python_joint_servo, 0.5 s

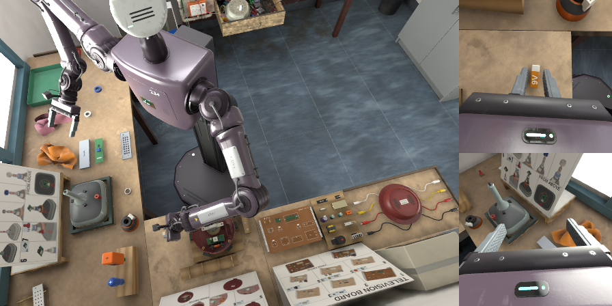R joints 17 124 -89 132 37 -3 -98, 347 -440 304, 82 7 -57, 9 -100 0, 110. L joints 59 49 -109 92 -15 -12 -111, 470 140 57, 34 -40 -85, -77 -64 0, 27. Torso joints 855. Base. Camera 445 507 1255, -35 -24 -91, -51 86 -3
right.servo_j([0.299, 2.159, -1.557, 2.308, 0.651, -0.051, -1.706])
right.gripper.move(0.110)
left.servo_j([1.032, 0.856, -1.903, 1.613, -0.263, -0.215, -1.941])
left.gripper.move(0.027)
torso.move(0.855)
base.move(0.000, 0.000, 0.000)

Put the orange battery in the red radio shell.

right.servo_j([0.299, 2.159, -1.558, 2.308, 0.652, -0.051, -1.707])
left.servo_j([0.981, 0.798, -1.913, 1.514, -0.214, -0.182, -1.969])
